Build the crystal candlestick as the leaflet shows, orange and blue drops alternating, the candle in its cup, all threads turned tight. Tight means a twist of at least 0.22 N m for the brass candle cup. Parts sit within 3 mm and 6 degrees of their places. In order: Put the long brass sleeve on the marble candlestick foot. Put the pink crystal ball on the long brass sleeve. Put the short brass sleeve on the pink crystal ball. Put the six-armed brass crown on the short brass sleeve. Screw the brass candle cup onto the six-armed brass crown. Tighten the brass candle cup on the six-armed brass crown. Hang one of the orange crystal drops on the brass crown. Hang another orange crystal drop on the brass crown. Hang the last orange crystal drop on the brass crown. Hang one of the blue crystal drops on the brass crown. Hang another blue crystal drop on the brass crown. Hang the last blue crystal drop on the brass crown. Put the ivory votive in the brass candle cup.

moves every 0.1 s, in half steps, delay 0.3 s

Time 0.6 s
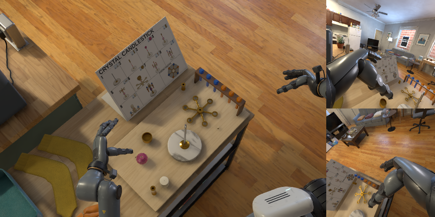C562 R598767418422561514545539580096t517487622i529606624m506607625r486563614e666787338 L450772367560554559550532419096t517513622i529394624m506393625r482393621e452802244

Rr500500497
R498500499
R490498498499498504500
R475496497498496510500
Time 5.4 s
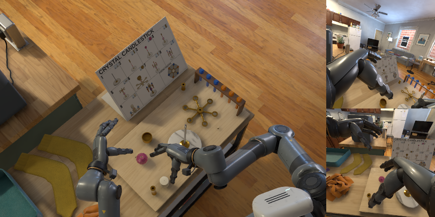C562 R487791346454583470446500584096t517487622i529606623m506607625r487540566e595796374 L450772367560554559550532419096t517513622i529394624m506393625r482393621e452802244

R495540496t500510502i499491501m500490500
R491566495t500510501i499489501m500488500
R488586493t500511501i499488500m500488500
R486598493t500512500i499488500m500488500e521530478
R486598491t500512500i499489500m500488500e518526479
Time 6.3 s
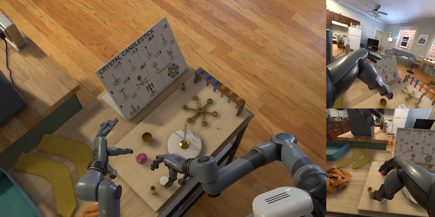C562 R483817344454584470445500584060t517508624i527584625m506585625r487540566e601805368 L450772367560554559550532419096t517513622i529394624m506393625r482393621e452802244

R499516497t500502500m500497500
Rt500499500i500499500m500499500
Rt500505499i500496499m500496499r500500499
R500500500t500502500i500499500m500499500r500500501
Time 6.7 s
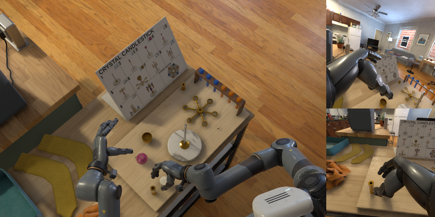C562 R481827343454584470445500584041t517519624i526576625m506576625r487540566e601807365 L450772367560554559550532419096t517513622i529394624m506393625r482393621e452802244

Rt500504500i500497500m500498500r500501500
Rt500499500i500501500m500501500r500500501
Ri500501500
Rm500501500
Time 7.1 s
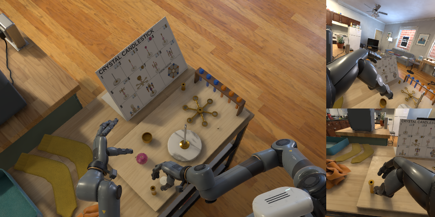C562 R481828343454584470446500584034t517522624i526572625m506573624r487540567e601808365 L450772367560554559550532419096t517513622i529394624m506393625r482393621e452802244

R500502500
R491514497
R482526491
R477534487
R477536487t500503500i500497500m500498500
R483534489t500505500i500495500m500496500
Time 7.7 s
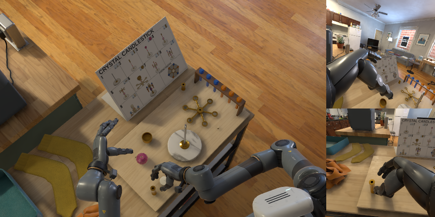C562 R480831342454584470445500584036t517521623i526573625m506573624r487540567e600809364 L450772367560554559550532419096t517513622i529394624m506393625r482393621e452802244

R486524491m500495500e488504493
R493512495t500504500i500495500m500496500
Rt500503500i500495500m500496500
R500500500t500503500i500495500m500496500
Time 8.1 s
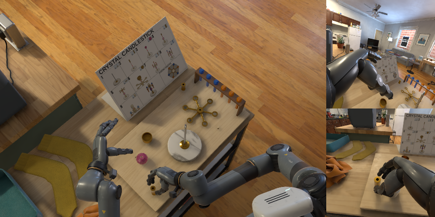C562 R476837340454584470445500584029t517524623i526569625m506571624r487540567e597811361 L450772367560554559550532419096t517513622i529394624m506393625r482393621e452802244

Rt500504500i500495500m500496500
Ri500495500m500495500
Rt500504500i500495500m500495500
Rt500499500i500499500m500495500
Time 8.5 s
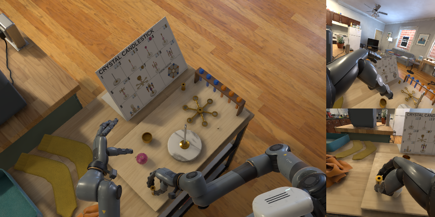C562 R475838339454584470445500584021t517527624i525563625m506565624r487540567e596811361 L450772367560554559550532419096t517513622i529394624m506393625r482393621e452802244

Rm500495500
Ri500501499m500495500
Rt500506499i500496499m500500499r500500499
R500498500t500511498i500494499m500499499r500500498
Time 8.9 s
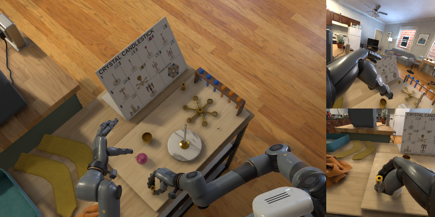C562 R475838339454584470445500584016t517527624i525561625m506560625r487540567e596811361 L450772367560554559550532419096t517513622i529394624m506393625r482393621e452802244

R500484500t501514497i499493499m500498498r500500497
R502464501t501509498i500495499m500498499r500500497
R507448505m500497499r500500497
R515442512r500500497
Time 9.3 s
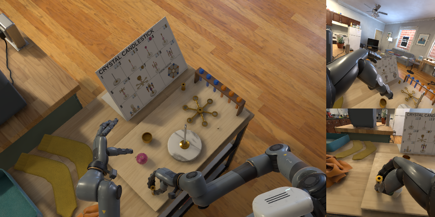C562 R475838339454584470446500584014t516529624i525560625m506559624r487540566e596811361 L450772367560554559550532419096t517513622i529394624m506393625r482393621e452802244

R531434526t502508498i499494498r500500497e519474529
R546428543t502509498i499493498r500500497e537466537
R555424553t502511497i499492497m500497498r500500497
R559424554498498499500
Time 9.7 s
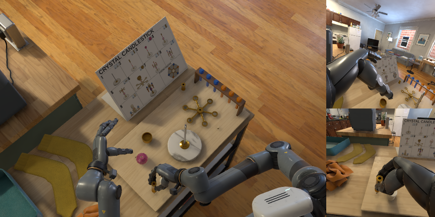C562 R477827341454583470446500584013t516530624i525560625m506559624r487540562e596809363 L450772367560554559550532419096t517513622i529394624m506393625r482393621e452802244

R558422551r500501498
R558422551501498498500m500497499
R558424551e555452525
R557422553500498500500r500501499e558448522
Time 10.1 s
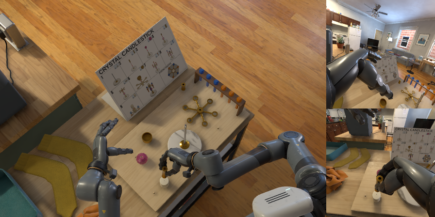C562 R489811352454583469445500584013t517530624i525560625m506558624r487540558e606802370 L450772367560554559550532419096t517513622i529394624m506393625r482393621e452802244

R557422553500498500500
R559422554500498500500
R557424553500498500500
R554428556
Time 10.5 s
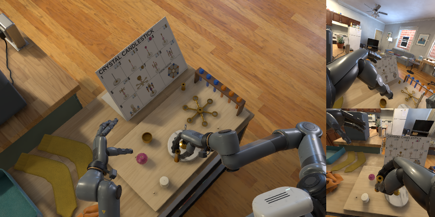C562 R501794363454583469444500583013t516530623i525560625m506558624r487541557e618792375 L450772367560554559550532419096t517513622i529394624m506393625r482393621e452802244

R542446571501498498500
R527466587
R510492587500498500500
R497510576
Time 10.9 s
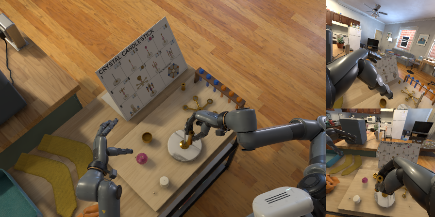C562 R513779375455583469443500582013t517530623i525560625m506558624r487542557e630783376 L450772367560554559550532419096t517513622i529394624m506393625r482393621e452802244

R492514555
R493508536
R498502516
R500500504
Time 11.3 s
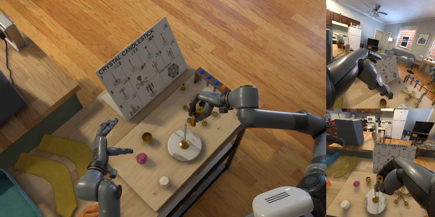C562 R515778393455583468442500581013t516530623i525560625m506558624r487542557e632780376 L450772367560554559550532419096t517513622i529394624m506393625r482393621e452802244

hold
hold
hold
hold
hold
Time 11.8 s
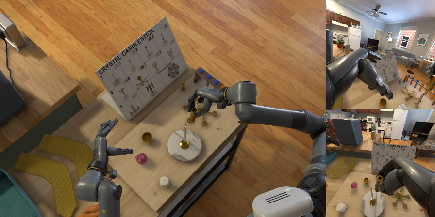C562 R515779396455584468442500582013t516530623i525560625m506558624r487542557e631780376 L450772367560554559550532419096t517513622i529394624m506393625r482393621e452802244

R492500493503500499500
R481502487506500496500
R473502481509500493500t503510497m500498499r500501500
R472502479509500493500
R477502481508500495500
R483502487
